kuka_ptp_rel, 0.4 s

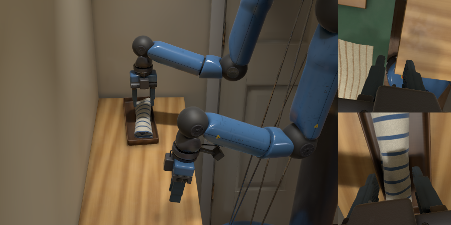R joints 22 5 102 0 -106 -106, 436 -361 87, 1 0 -100, 99 -11 1, 53. L joints 2 2 115 3 -107 -14, 467 220 142, 17 -4 -99, -23 -97 0, 30. Torso joints 730. Base. Camera 727 1160 978, -21 -83 -52, -97 24 1

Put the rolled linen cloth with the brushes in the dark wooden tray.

R: PTP_REL {A1 1.48, A2 -8.31, A3 18.38, A4 -0.05, A5 -5.07, A6 -1.50}
L: PTP_REL {A1 -0.03, A2 0.11, A3 -0.19, A4 -0.01, A5 0.03, A6 0.02}
